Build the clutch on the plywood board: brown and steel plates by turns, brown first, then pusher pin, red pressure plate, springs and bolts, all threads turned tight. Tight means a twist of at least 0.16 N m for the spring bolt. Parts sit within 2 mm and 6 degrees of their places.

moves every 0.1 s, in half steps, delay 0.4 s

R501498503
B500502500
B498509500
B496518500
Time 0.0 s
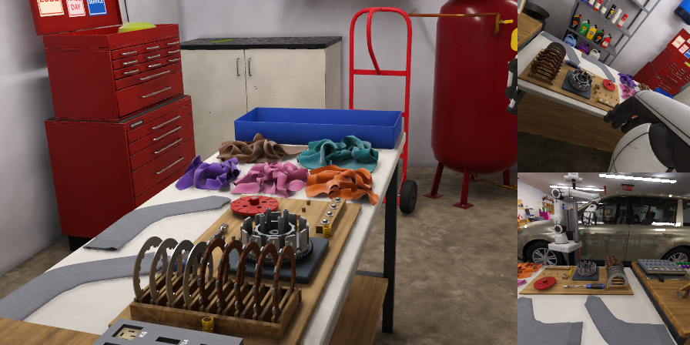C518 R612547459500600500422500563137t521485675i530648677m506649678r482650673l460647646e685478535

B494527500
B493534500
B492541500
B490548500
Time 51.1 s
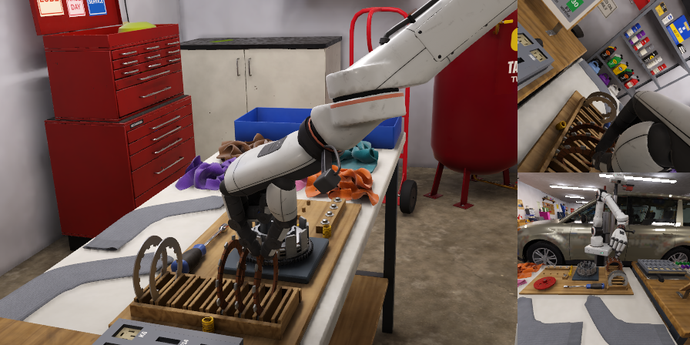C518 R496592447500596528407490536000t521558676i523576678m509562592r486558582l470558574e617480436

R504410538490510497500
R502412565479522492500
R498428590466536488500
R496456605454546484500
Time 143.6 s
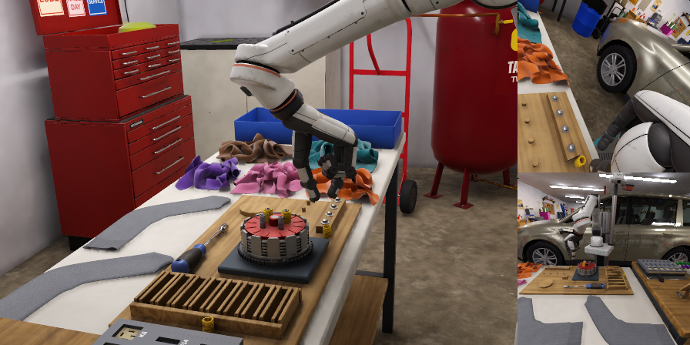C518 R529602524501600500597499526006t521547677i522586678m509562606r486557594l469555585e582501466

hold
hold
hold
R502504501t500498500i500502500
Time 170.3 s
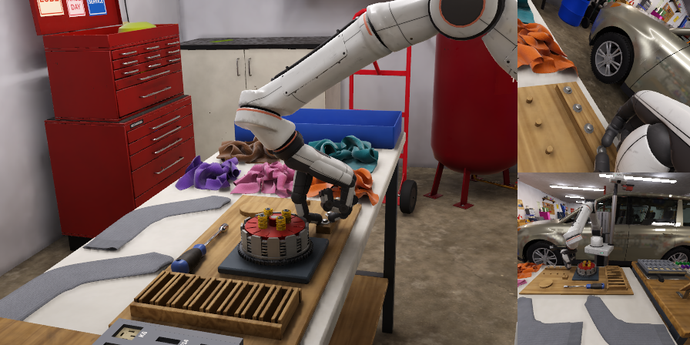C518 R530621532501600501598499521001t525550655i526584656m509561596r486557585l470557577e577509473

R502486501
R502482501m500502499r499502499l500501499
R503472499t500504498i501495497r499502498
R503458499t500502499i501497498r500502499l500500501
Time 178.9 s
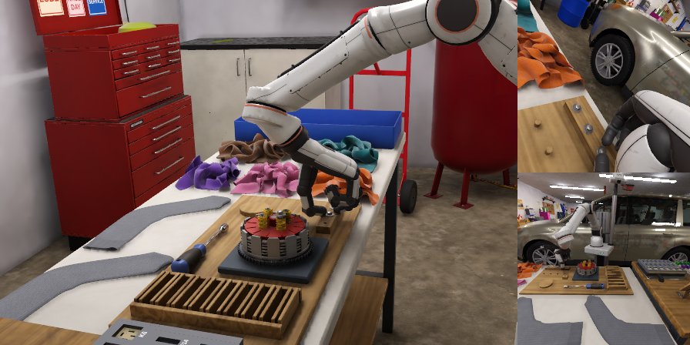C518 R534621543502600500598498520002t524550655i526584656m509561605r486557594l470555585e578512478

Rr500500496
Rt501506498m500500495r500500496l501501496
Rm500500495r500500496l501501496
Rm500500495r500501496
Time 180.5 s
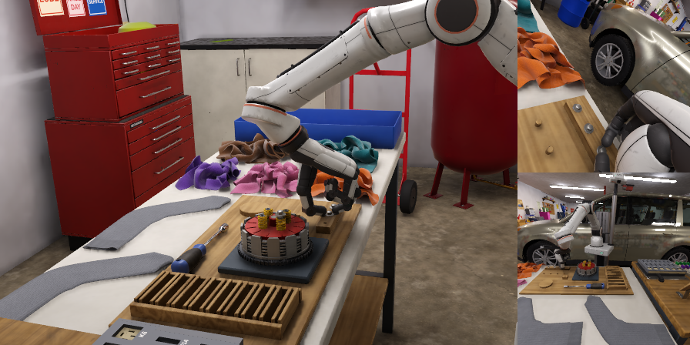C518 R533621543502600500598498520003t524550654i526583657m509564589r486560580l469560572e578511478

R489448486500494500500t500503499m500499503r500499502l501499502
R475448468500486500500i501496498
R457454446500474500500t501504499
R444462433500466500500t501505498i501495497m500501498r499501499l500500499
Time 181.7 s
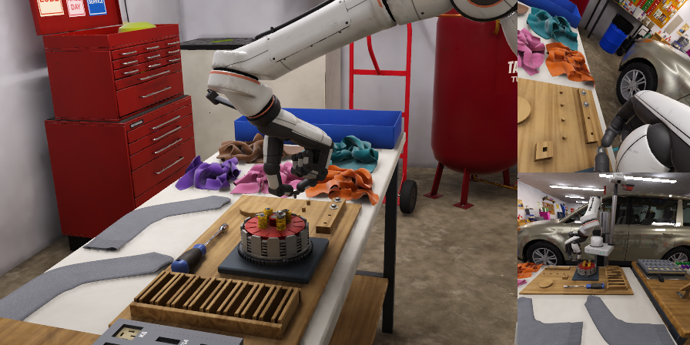C518 R510598517502600501579498561003t524550655i525583657m509564590r485561580l469559573e578501458

Rt501507497i501493497
Rt501505498i501495498
R504498502t501503498i501496498m500500501
Rm500500502r500499502l501499501
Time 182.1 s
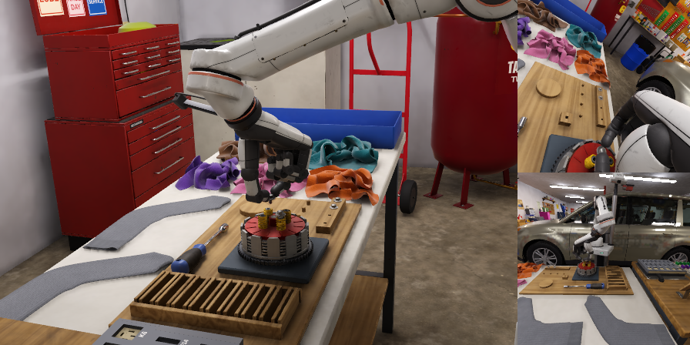C518 R501597506502600502567498574003t524550655i525583657m509564589r486561580l469559573e577501453

R503500499m500500503l501499502
R503502499t500504499m500499503r500499502l501499502
R503506499
R502510501
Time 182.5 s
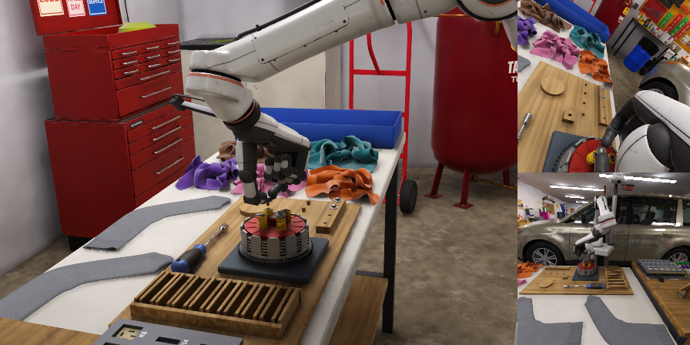C518 R500597506501600501566498575003t524549655i526583657m509564590r486561580l469559573e577501453

R502512501
R503510499499506502500
R504510500500516500500
R502510501498534499500
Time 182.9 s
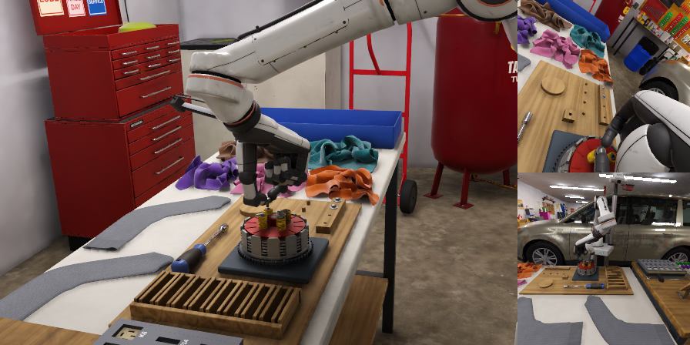C518 R500598505501600501566498575002t524549655i526583657m509563593r486560582l469558575e577501453

R502510501498550499500
R502510501498550499500m500500501r500500501l501500501
R503510499498538499500
R503510499498520499500m500500502r500500502l501499502
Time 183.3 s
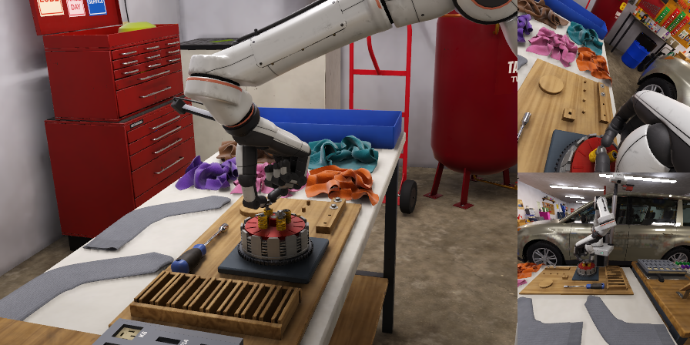C518 R500599505501600501573499569001t524550654i526583656m509562593r486560582l469558575e573505455

hold
R504508500498502499500t502503499
hold
hold
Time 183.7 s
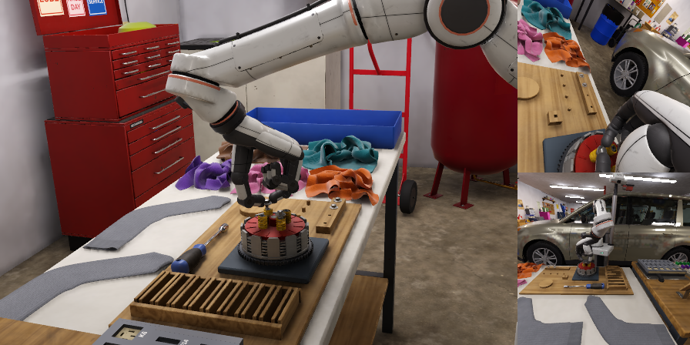C518 R500599505500600501590499544001t523550654i526583656m509562594r486560583l469558575e569511458

Ri500497500m500500501
Rt500501500i500499500m500500501
Rt500499500i500501500m500500499
Rt500498500m500500499
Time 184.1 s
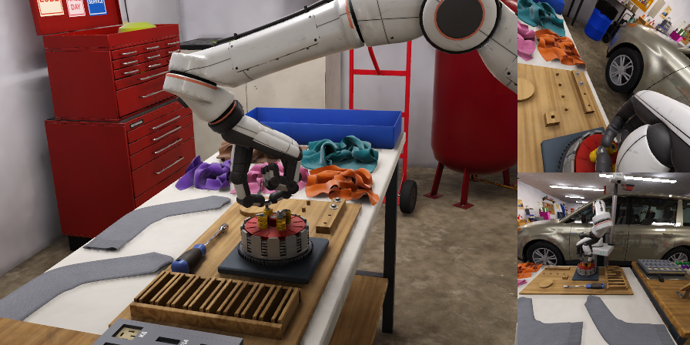C518 R500599505501600500591499541001t523550654i526582656m509562595r486559585l470557577e568512458

Ri500502500
hold
R503498499
R503488499
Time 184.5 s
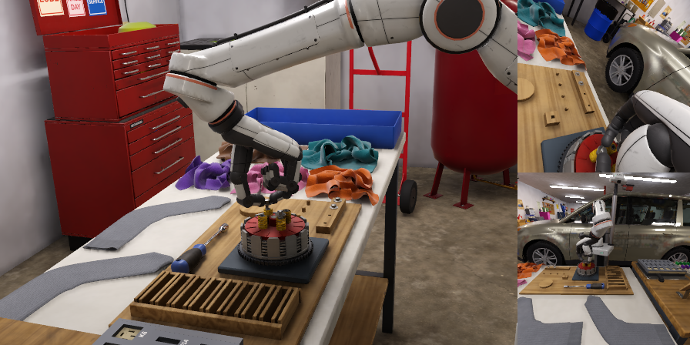C518 R500599505501600500591499541002t523550653i526583656m509562596r486559585l470557577e568512459

R503478499
R502470501m500500502r500499502l500500502
R502470501t501499501i500501501m500499506r500500503
R504482502i499501501m500499508r500500503l500500504
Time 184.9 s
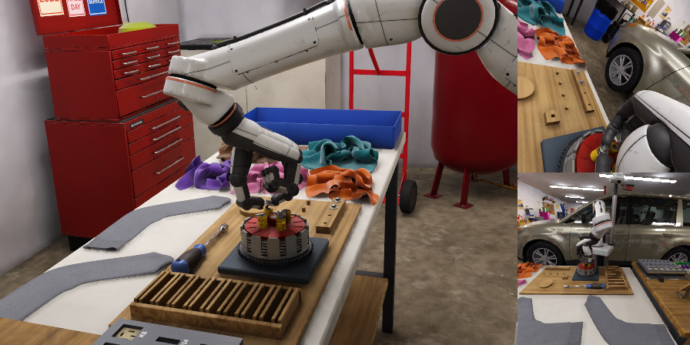C518 R500600505501600500591499541004t523548653i526585656m509562595r486559585l470557577e568512458

Rm500500507r500500503l500500502
R503498499r500500503l500500502
R503498499m499501502r500500503l500500502
R503498499500498500500r500500503
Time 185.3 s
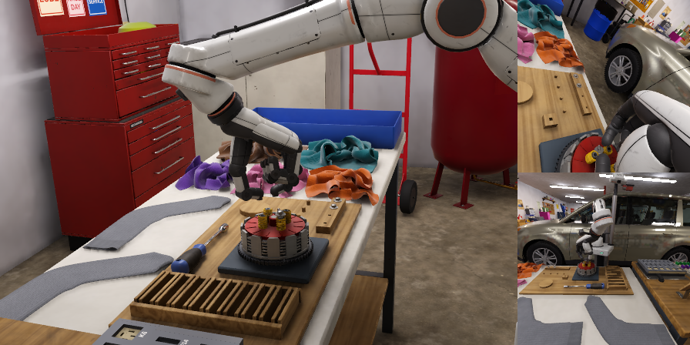C518 R500595505501600500591499541005t523548654i526585656m509562597r486559587l469557578e569511458

R502494501500488500500m500500501r500499502l501500502
R502486501500476500500m500500501
R504478500500460500500r500499501l501499501
R504472500500448500500r500499501
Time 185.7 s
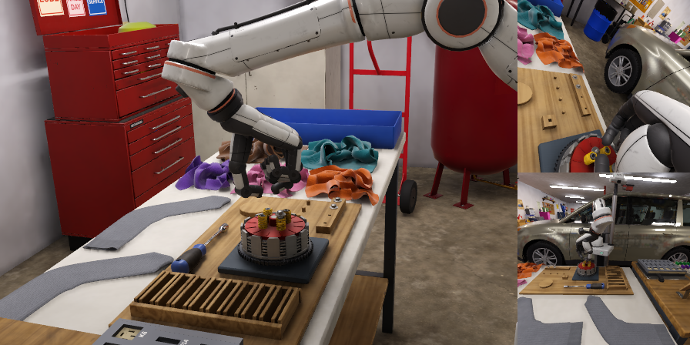C518 R500594505501600500591499541006t524547654i525586657m509562604r486559591l469557582e569511458

R503474499500454500500r500499501l500499501
R503482499502470501500
R502490501502484501500
hold
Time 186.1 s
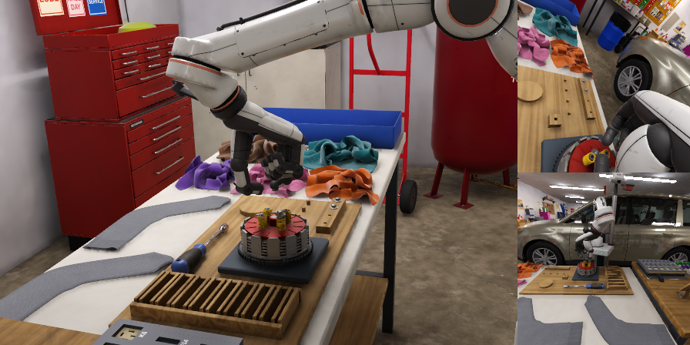C518 R500591505502600500579499562006t524547654i525586657m509562605r486558593l470556584e575503454

Rl501500500
hold
Ri500501500
Rt500495506i498507508
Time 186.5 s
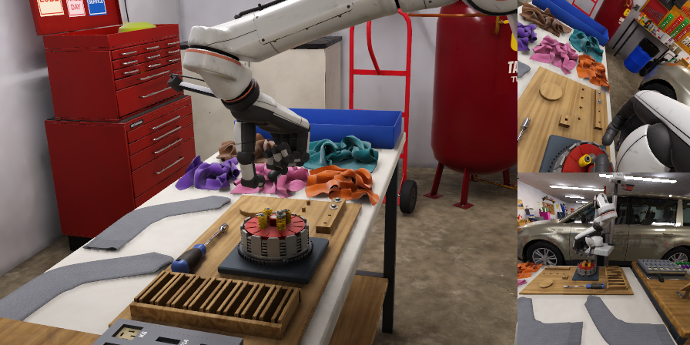C518 R500588505502600500565499576006t524547654i525586657m509562605r486557594l469555584e579499453

Rt500480518i496525519
Rt500462522i495547519
Rt500449514i497546510
Rt499462504i501528501
Rt498479498i502513498
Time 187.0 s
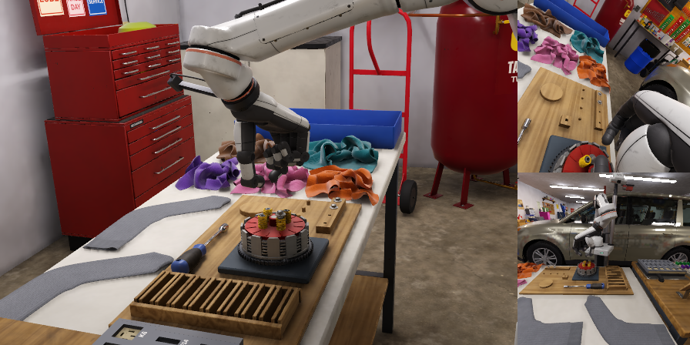C518 R500588505501600501565499576019t524540663i523598668m509562605r486557594l470555584e579499453

Rt498491498i502506499
hold
hold
Ri500501500
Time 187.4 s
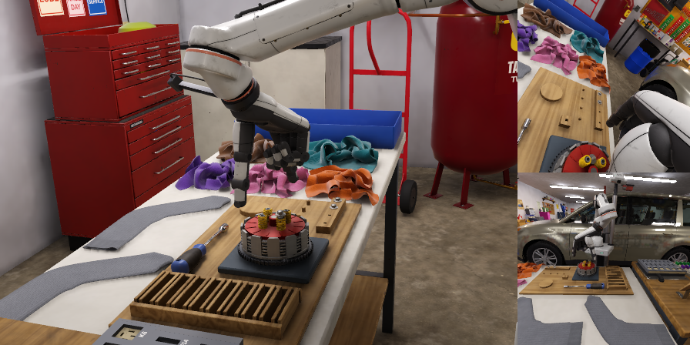C518 R500588505501600501565499576094t523488676i521645677m509562605r486557594l470555584e579499453

hold
R504498500500496500500t499511502i499487502
R505498498500490500500t499517502i499488502
R506498496500480500500t500516501i500489501
R508498497500466500500t500510500i500491500
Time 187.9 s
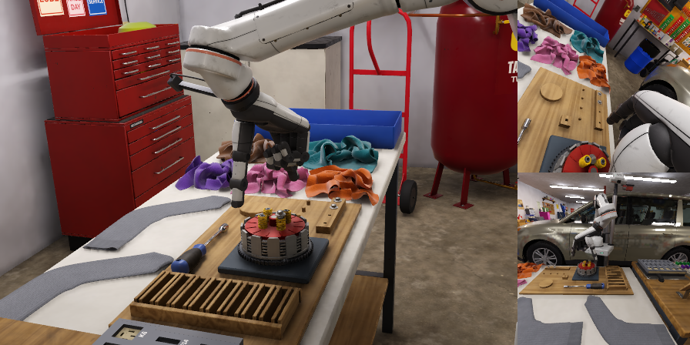C518 R500588505501600501565499576100t522484675i522649676m509562605r486557594l470555584e579499453

R511496496500454500500t500510500i500489500
R512496495499448502500t500512500i500489500
R512496495499444502500t500511500i500489500
R513496495499444502500t500509500i500489500
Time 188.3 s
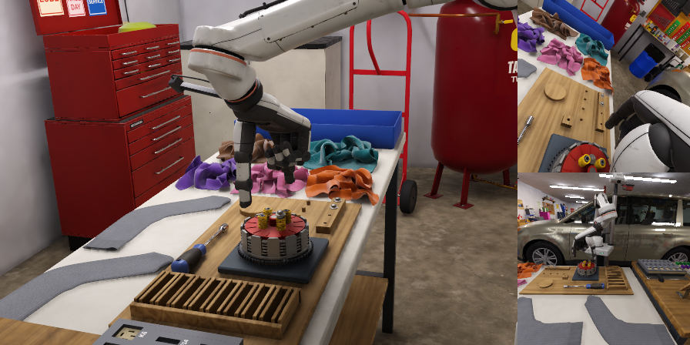C518 R500588505502600501558499581077t521500677i521636678m509562605r486557594l470555584e581497452

R514496498499444502500t500509500i500489500
R513494500501444503500t500509500i500488500
R513494500501442503500t500509500i500488500
R513496500499442502500t500509500i500487500
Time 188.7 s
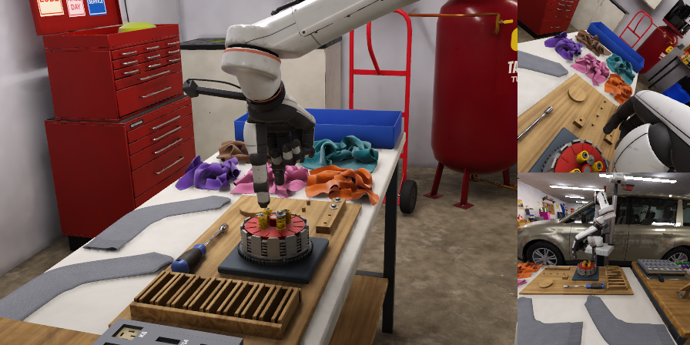C518 R502588504502600500524499597057t521514677i521621678m509562605r486557594l470555584e593489449

R514496503499442502500t500510500i500487500
R512496503499444502500t500511500i500487500
R512496503499446502500t500512500i500488500
R511496505499450502500t500512500i500493500
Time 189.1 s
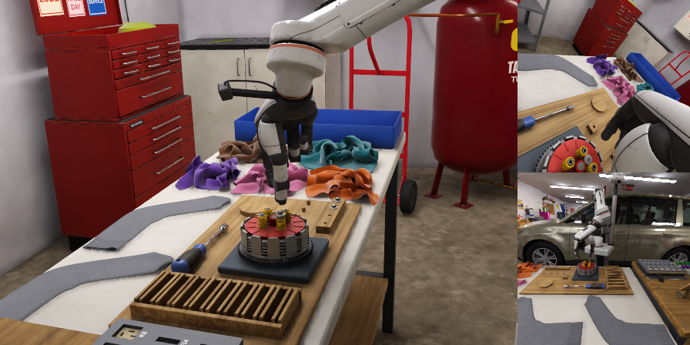C518 R504588503502600501480500598038t521525677i521606678m509562605r486557594l470555584e607483447

R508496506498454504500t500504499i501494499
R506496505498460504500t501512497i502486496m500500497r500500497l500500498
R506496505499466502500t500500499i500499500m500500501r499500500l500500501
R506498505499468502500t500507498i500495498m500500499r500500499l500500499
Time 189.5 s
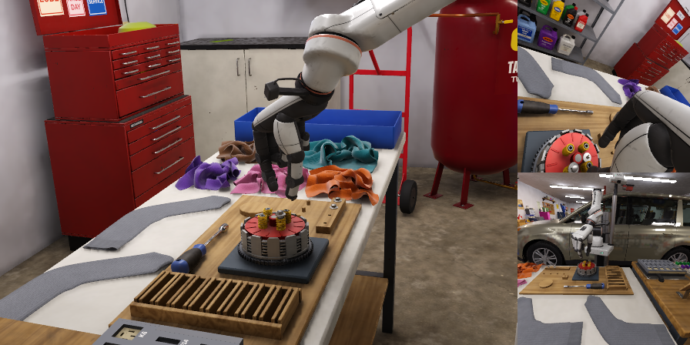C518 R506588503502600501437500577014t521540677i522588679m509562605r486557594l470555584e618480446

R506498505497468501500t499497502i499508502m500500502r500500502l500500501
R505498507497468501500t500500501i500501500m499500500r500500501
R504498506499468502500t501505499i501496499m500500496r500501497l501501497
R503498504499466502500t500499500i499503501m500500501r500500501l501500500
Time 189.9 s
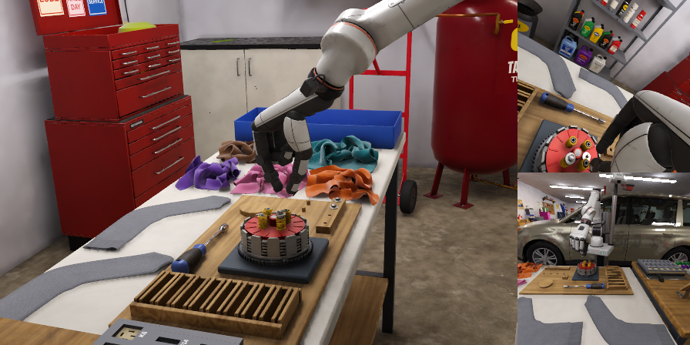C518 R507588504501600501418500558000t522549675i523579676m509562604r486557592l470555583e621480446

R502496505497464501500m500500502r500500501
R504498506497462501500t499496501
R504498506496456503500l500500501
R501498507497450501500
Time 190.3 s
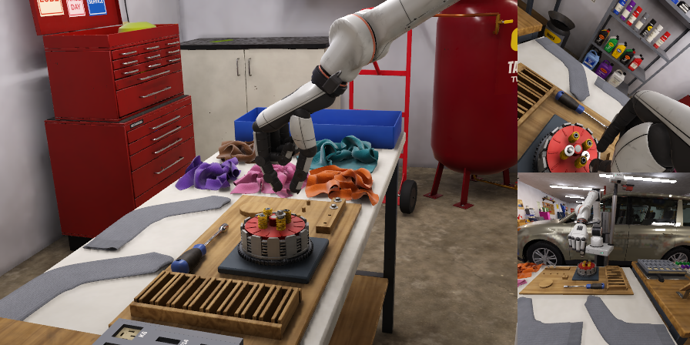C518 R508588506501600502407500537001t522549676i523580677m508562604r486557593l470556583e620480448

R500496509497446501500
R500498509497442501500
R498498508497442501500
R499498506498442499500
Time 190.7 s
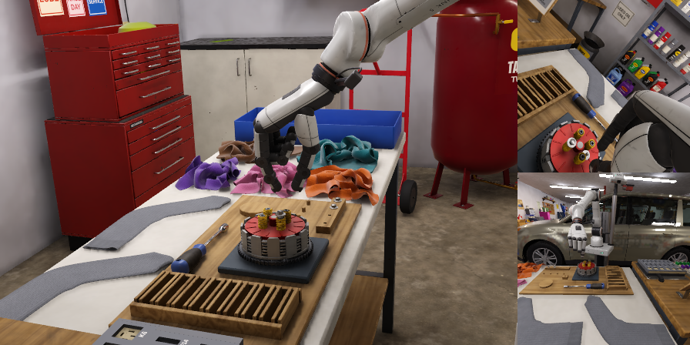C518 R508587507500600502400500502006t521547676i522585678m509562606r486557594l470555584e616482454

R497498505496444498500
R497500505496442498500
R497500505496442498500
R496500505496446498500
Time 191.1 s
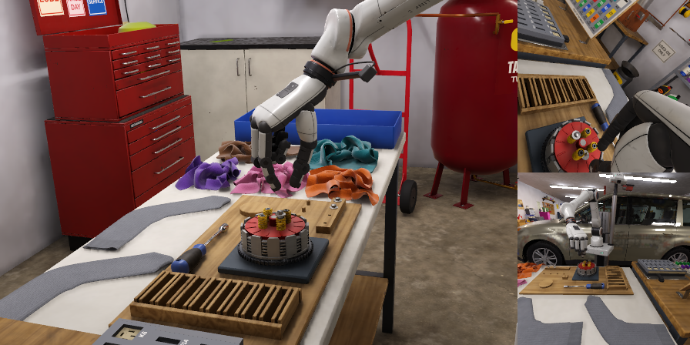C518 R508587508499600502407500464006t521547676i522585678m509562606r486557594l470555585e610485461

R496502503499448497500
R497506501499454497500
R496510500497462496500
R497516501497472496500
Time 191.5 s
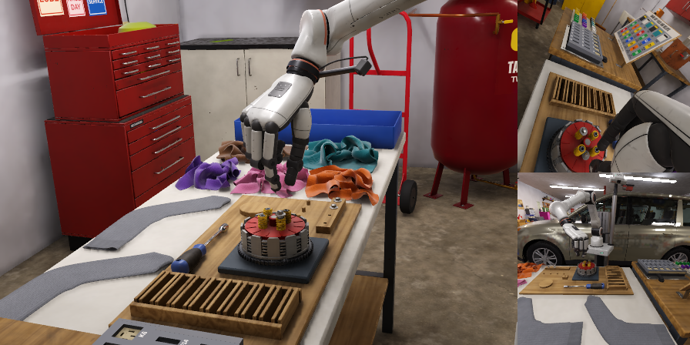C518 R507587509499600501431500428006t521547676i522585678m509562606r486557594l470555585e600492470

R500522500498484499500
R503524499498494499500
R503522499
R500516500
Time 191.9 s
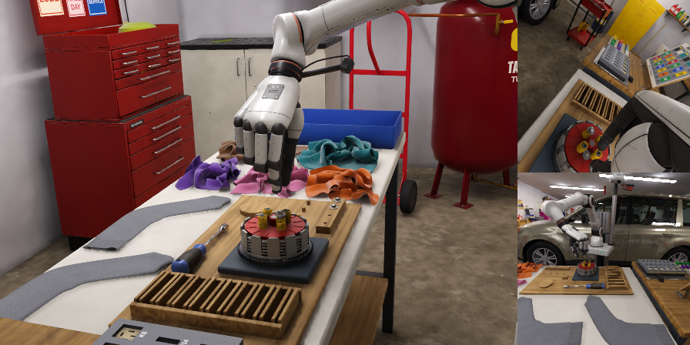C518 R506588510499600500460500408006t521547676i522585678m509562606r486557594l470555585e591500477

R501508498500500500500
hold
hold
R504500502
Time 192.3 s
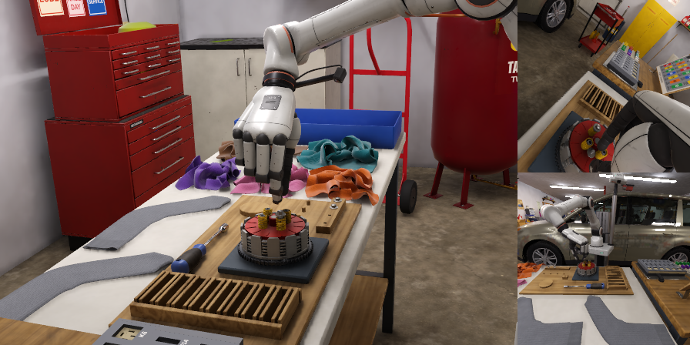C518 R505594510499600499467499406006t521547676i522585678m509562606r486557594l470555585e588503479

R504506502
R504510502
R503510499
R503506499
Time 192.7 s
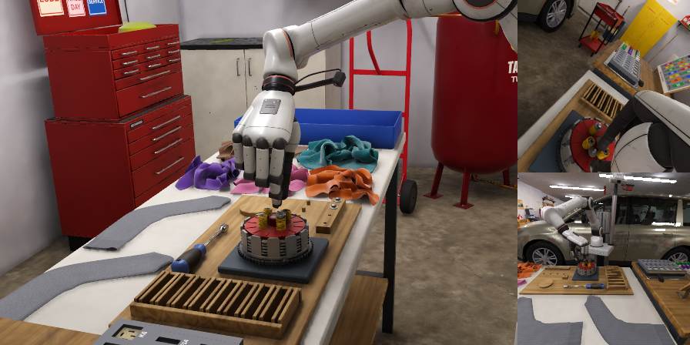C518 R505595510500600499467499406006t521547676i522585678m509562606r486557594l470555585e588503479

R503504499
hold
R504500502i500501500
R503500504
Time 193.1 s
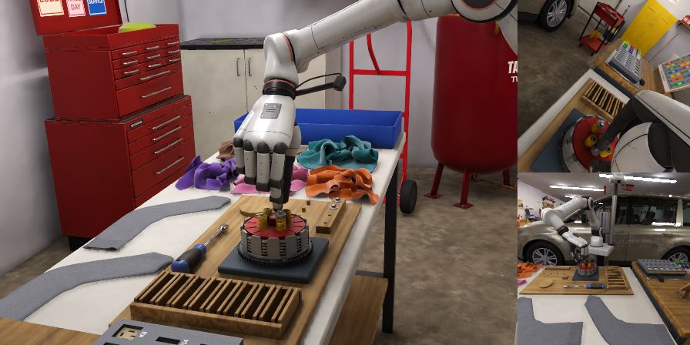C518 R506597510500600499467499406006t521547676i522585678m509562606r486557594l470555585e587504480

R504500506
Ri500501500
R503500504i500502500
hold
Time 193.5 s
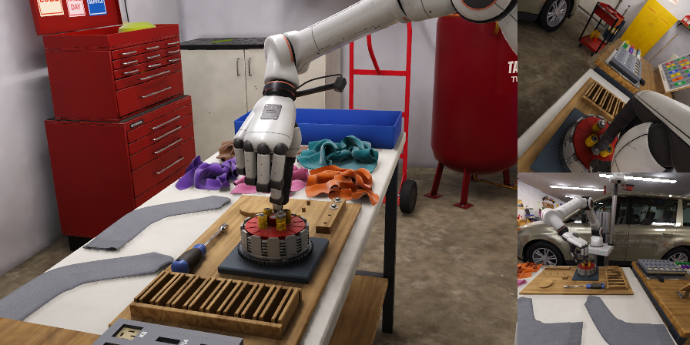C518 R506598510500600499467499406006t521547676i522585678m509562606r486557594l470555585e587504480

hold
R503500499i499501500
hold
hold
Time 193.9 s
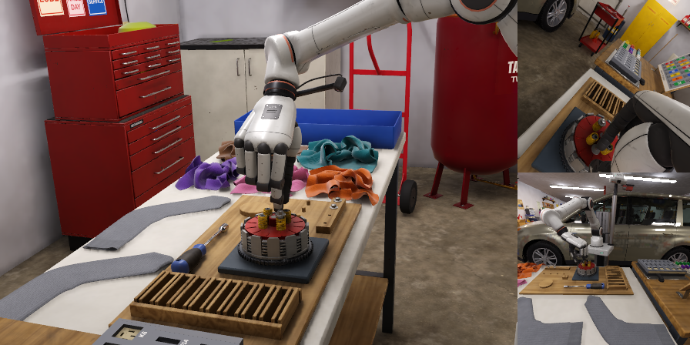C518 R506598511500600499467499406007t521547676i522586678m509562606r486557594l470555585e587504480

R502500501
R503500504
R504500506
R504500506
R504500506
R503500508
R505500509
